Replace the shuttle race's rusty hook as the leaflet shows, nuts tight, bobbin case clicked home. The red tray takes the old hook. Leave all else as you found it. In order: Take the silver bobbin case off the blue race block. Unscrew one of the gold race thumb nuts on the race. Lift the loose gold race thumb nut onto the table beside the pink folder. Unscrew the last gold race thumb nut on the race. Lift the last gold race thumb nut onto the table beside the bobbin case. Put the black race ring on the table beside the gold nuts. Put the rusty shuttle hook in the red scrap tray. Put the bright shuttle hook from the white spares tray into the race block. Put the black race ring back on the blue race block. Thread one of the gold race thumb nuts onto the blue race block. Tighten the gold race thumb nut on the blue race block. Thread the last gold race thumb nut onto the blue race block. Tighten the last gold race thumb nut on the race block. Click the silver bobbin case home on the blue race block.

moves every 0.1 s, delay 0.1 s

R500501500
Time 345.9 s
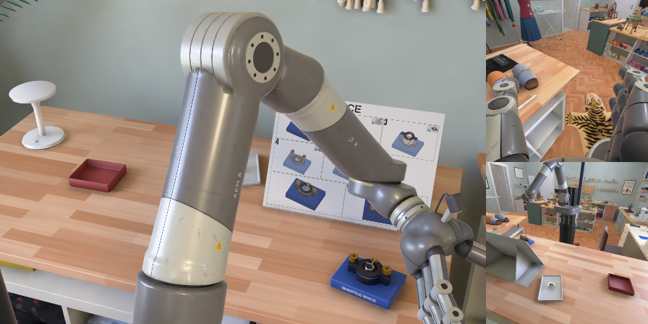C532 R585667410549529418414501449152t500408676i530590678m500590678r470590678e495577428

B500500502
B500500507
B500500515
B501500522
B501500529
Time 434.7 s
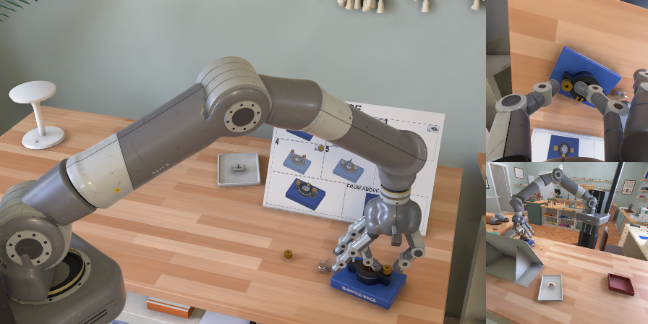C532 R570730508500600500403500525023t500476675i530613667m500522678r470608669e503613462

R503501501500551501500i500508493r500513490
R503501501500551501500i500506495r500509493
R504501501499551500500
R503502501499551500500r500504496e473477538
R503502501500551500500r500503497
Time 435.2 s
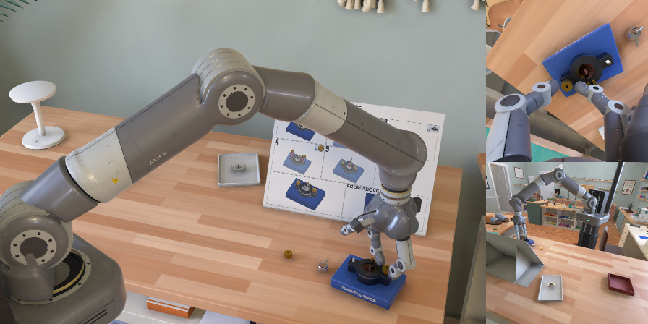C532 R570730508500600500468500595025t500475675i530625657m500523678r470622659e501612470

R503501501500551500500
R504501500500551500500r500504496
R503502501500551500500r500504496
R503502501500551501500
R503502501499550501500
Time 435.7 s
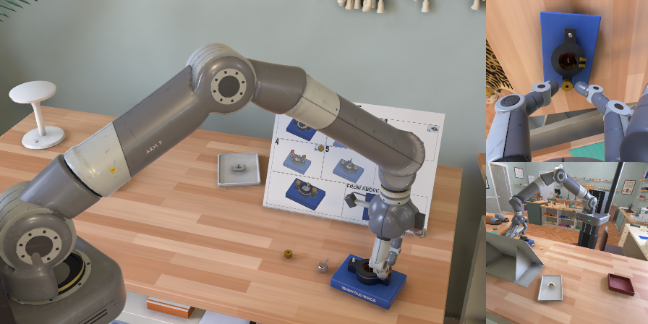C532 R570730508500600500562499578025t500475675i530625657m500523678r470622659e498612478

R503502501499551500500
R503502501500551500500
R503502501500551500500
R503502501500551500500e467487541
R503502502500550500500
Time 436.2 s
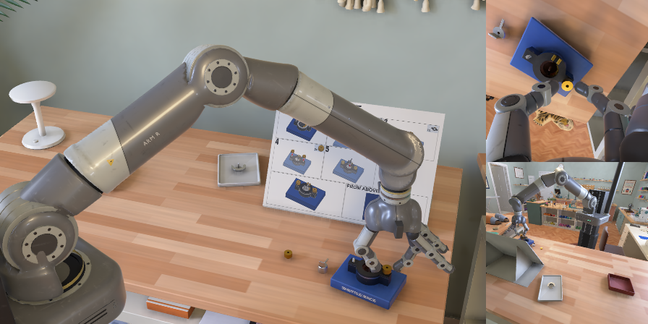C532 R570730508500600500600500490025t500475675i530625657m500523678r470622659e495614487

R503502501500550500500
R503502500500551500500
R504502501499551500500
R504502502499551501500
R504502502500551500500
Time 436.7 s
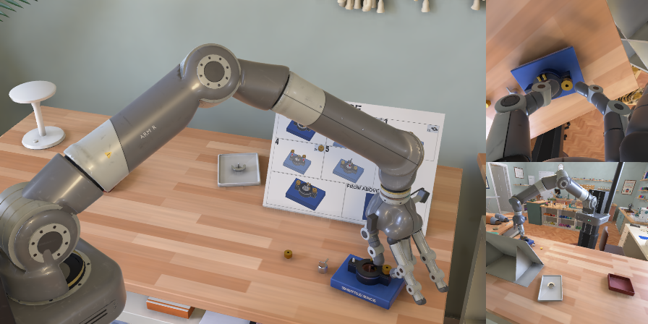C532 R570730508500600500546500411025t500475675i530625657m500523678r470622659e491619497

R503502501500551500500
R503502500500550500500
R503503501499550500500
R503503501499551500500
R504504501500551500500
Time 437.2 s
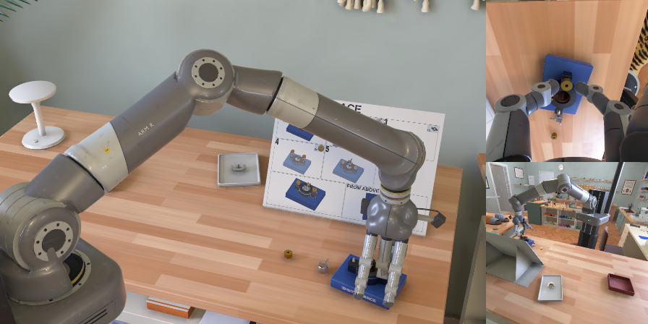C532 R570730508500600500451500413025t500475675i530625657m500523678r470622659e488625505

R504505501500551500500e463505539
R503505501500551500500
R503504502500551500500
R503503501499551500500t500502500m500498500r500503498
R504502500499550501500t500504500m500496500
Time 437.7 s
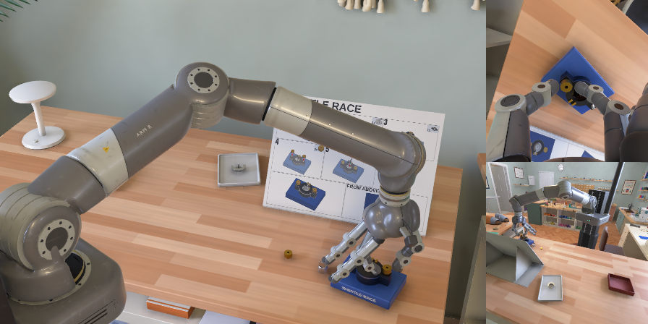C532 R570731508500600500400500494025t500475675i530625657m500523678r470622659e486635512

R504502501500549500500m500496500
R503503501500533500500t500504500m500496500
R502503501500512500500t500501500m500498500
Rt500505498i500498502m500491497r500497503
Rt500511496i500494505m500483493r500493506
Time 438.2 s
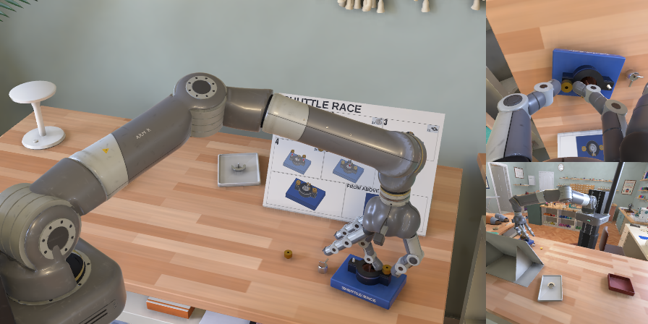C532 R570731508501600500414500551018t500478676i530624657m500519678r470624657e484642515

Rt500513494i500491508m500480491r500493506
Rt500513495i500492507r500492506
R503502501500491501500t500514495i500492506m500481492r500492506
R503502501499470501500i500492505r500492506
R503502501499453500500r500492505
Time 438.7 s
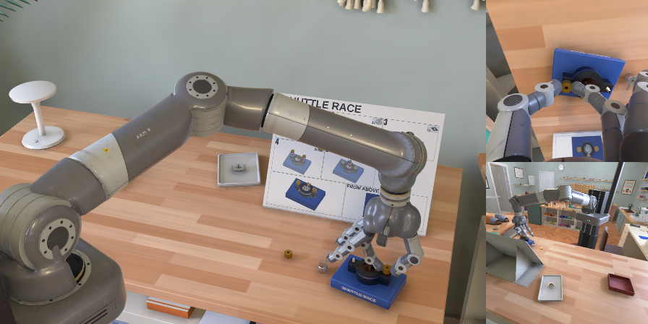C532 R570731508500600500408500540014t500479675i530611668m500517677r470613666e485641515

R503502501500447500500i500499500r500492505e469471518
R503502501500447500500r500492505
R503501501500447500500r500492505
R503501501500446501500
R503502501499446501500
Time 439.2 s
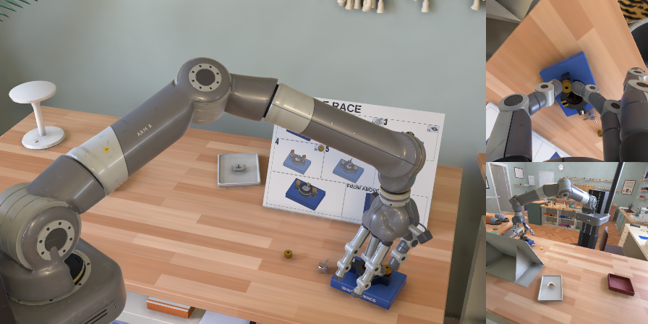C532 R570731508500600500418500443014t500480675i530602674m500517677r470601674e487632510

R503501500500447500500
R503501501500447500500
R503502501500446500500
R503501501500446500500
R503501501500447500500
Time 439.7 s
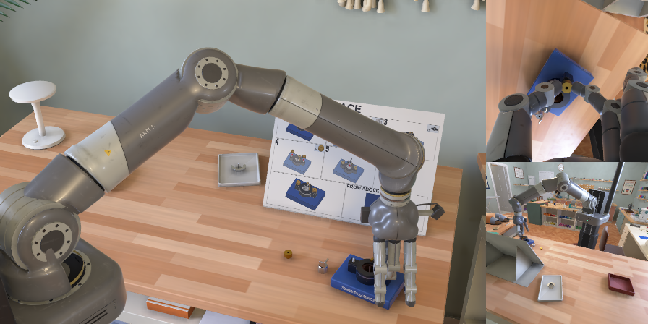C532 R570731508500600500508500400014t500480675i530602674m500517677r470599675e490623502

R503501501500447501500
R503501501499447501500e477473509
R504501501500447500500
R503501501500447500500
R503501501500446500500
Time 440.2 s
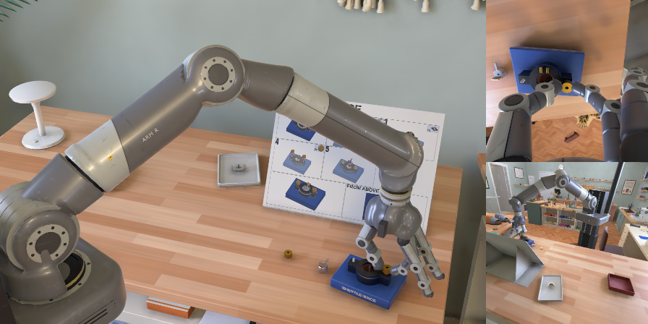C532 R570731508500600500589500455014t500480675i530602674m500517677r470599675e493618493

R503501501500446501500
R503501502499447501500
R503501502500447500500
R503501501500447500500
R503501501500447501500
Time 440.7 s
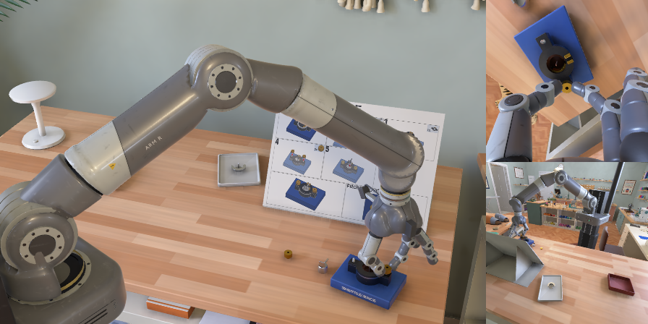C532 R570731508501600500584499555013t500480675i530602674m500517677r470599675e496614483

R503501501499447501500
R503501502500446500500
R503501502500446500500
R503501502500447501500
R503501502499447501500
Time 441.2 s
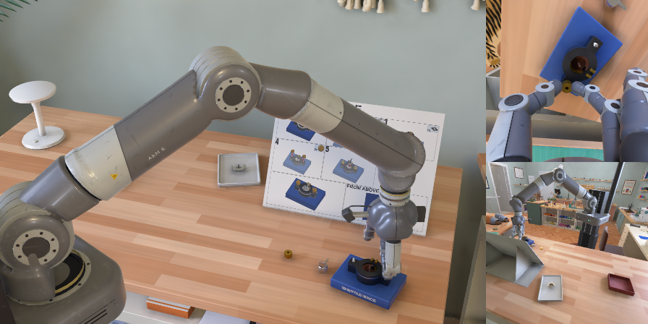C532 R570731508500600500495500600013t500480675i530602674m500517677r470599675e500613474

R503501502500447500500e484478508
R503501501500446500500
R502501501500446500500
R503502501500447501500
R503501501500454501500
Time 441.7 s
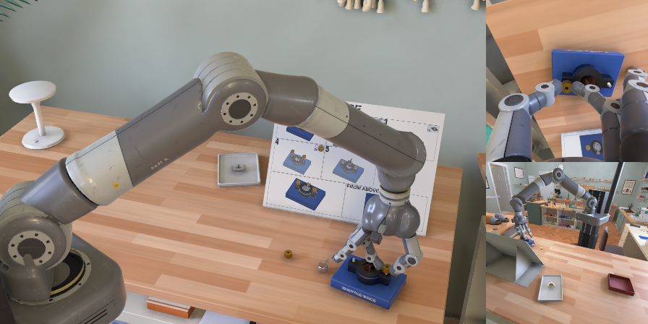C532 R570731508500600500412500547013t500480675i530602674m500517677r470599675e502613466

R503500501500471500500
R502498501499486500500
R503496501499492500500
R503494502500495501500
R503492501
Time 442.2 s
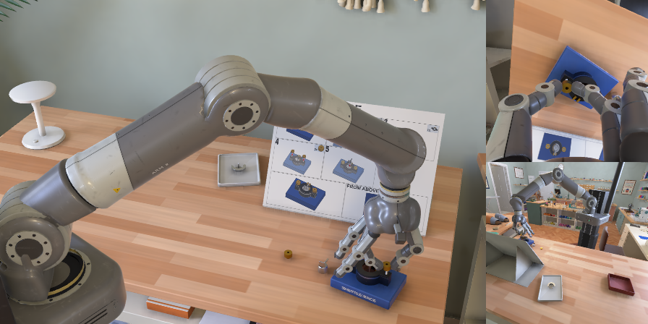C532 R570729508501600500400501506013t500480675i530602674m500517677r470599675e503613462

R504491501
R503491501
R503494501
R503498501
hold
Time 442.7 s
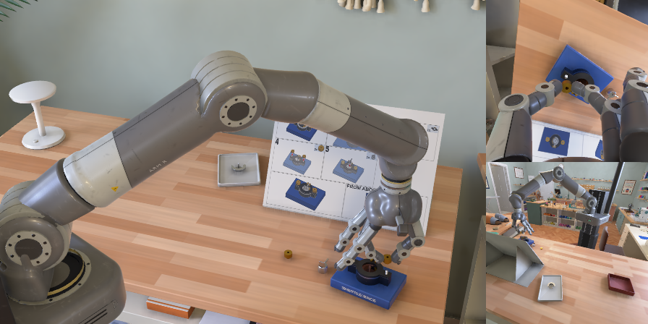C532 R570724508500600500400500506013t500480675i530602674m500517677r470599675e502611461

hold
R496502505500510500500
R488502510500521500500
R480501515500531500500
R475501517499539500500
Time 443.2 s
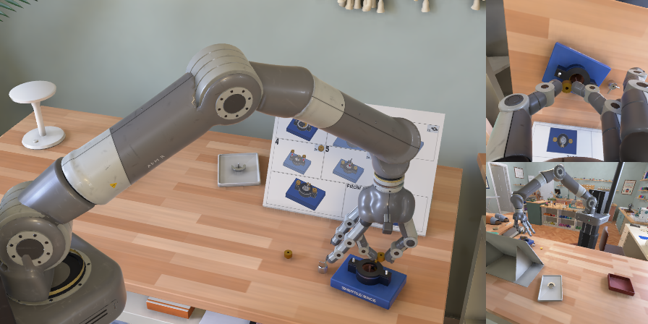C532 R565724511500600500404500527013t500480675i530602674m500517677r470599675e500608463

R472501518499543501500
R471501519500544501500
R471501519500545501500
R470501519500546501500
R469501520500546500500
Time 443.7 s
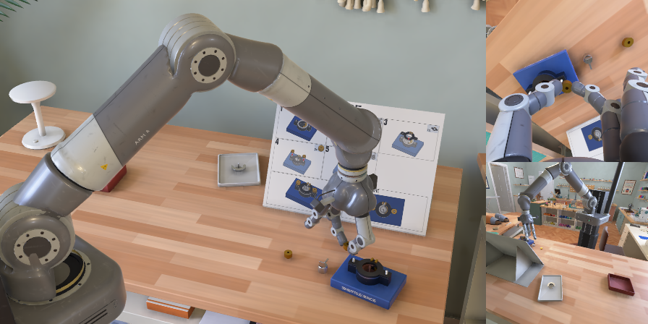C532 R548724521500600500457500590013t500480675i530602674m500517677r470599675e490598473

R469501520499546501500
R469506519499545501500
R470514519500545501500e455488546
R476524516500538501500e462496545
R486536510500523501500
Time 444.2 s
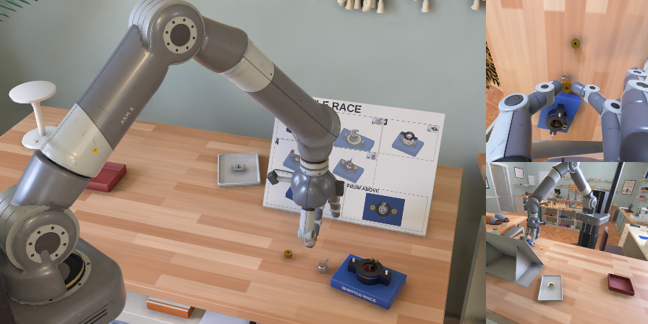C532 R530728531500600500541500591013t500480675i530602674m500517677r470599675e477593487

R495541505500510501500
R500534501
R501524501500500500500
R501516501
R502511500500500499500t500507497i500503498m500490496
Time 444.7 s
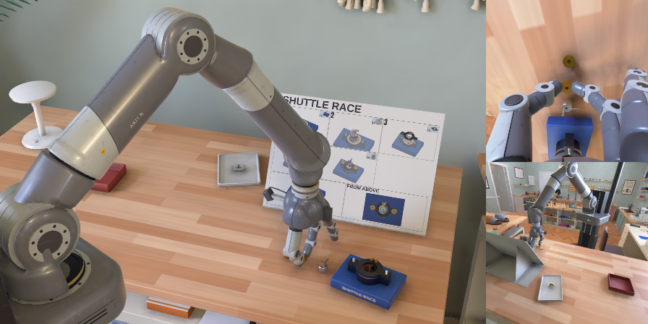C532 R527744533500600500555500583013t500480675i530602674m500517677r470599675e480601494

Rt500501500i500501500m500499500
Rt500499500m500501500
Rt500497500i500501499m500502500
Rt500496500m500502499
Ri500498501
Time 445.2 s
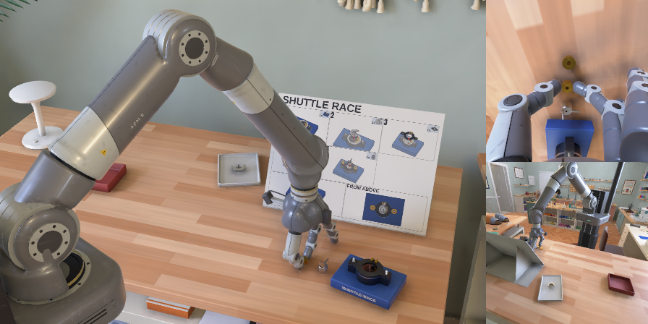C532 R527745533501600500555500583018t500479675i530602674m500520678r470599675e481602495

Rt500497500i500505497m500502500r500505497
hold
R502502500t500498500
R502500500i500502499
R502499500
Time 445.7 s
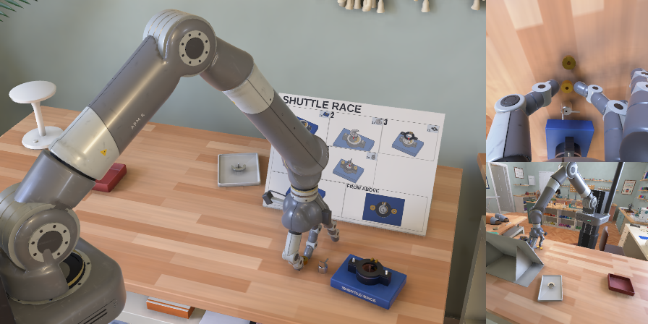C532 R527745533501600500555500583023t500475675i530606671m500522677r470604672e481602495

Ri500509494r500510494
Rt500500501i500513491m500501501r500515490
R502502500
Rt500500501i500510492r500510491
R502497500i500505496m500501500r500505495
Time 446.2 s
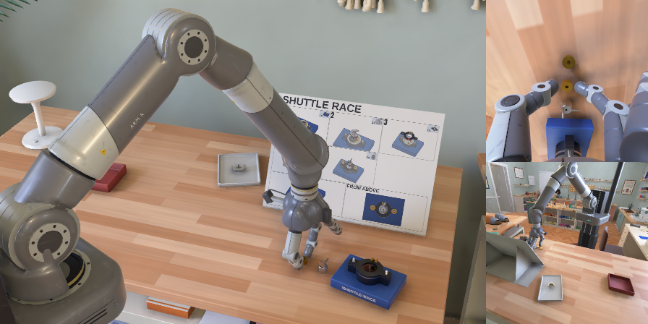C532 R527744533501600500555500583025t500475676i530618663m500523678r470618663e480601494

R502488500i500505495r500505496
R504477499t500493500i500503497m500507500
R508466496t500484500i500503497m500515500r500505496
R518466490t500480500i500503497m500520500r500505496
R533479482
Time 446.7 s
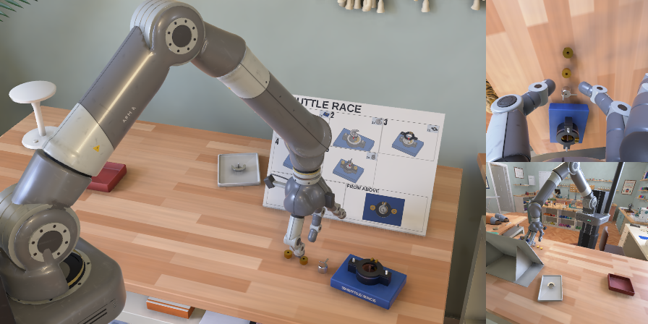C532 R529731532501600500555499584044t500466676i530621661m500533678r470622660e477595491

R544492476
R548500475i500503497r500502498
R547502476
R544502477i500503497
R538503481i500503497r500503497
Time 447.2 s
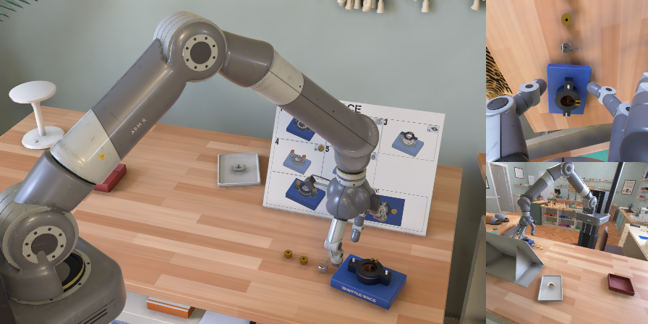C532 R552727519500600500555500584067t500454676i530618662m500544678r470622659e486600484

R529504487i500503497
R518504493i500503497
R509503497i500504496
hold
Ri500506495
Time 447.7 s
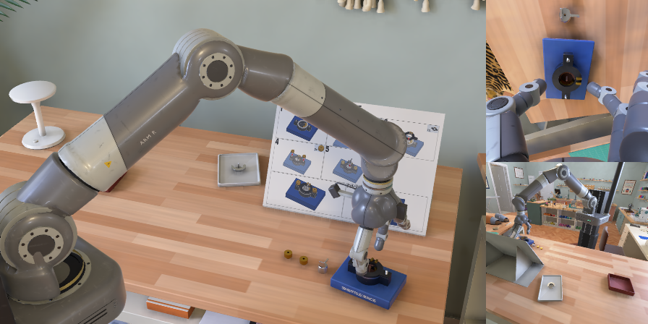C532 R562728513500600500555500584067t500454676i530615665m500544678r470622659e493607481

hold
R502505501
R503513501i500505496
R503519501i500505496
R503518501i500505496
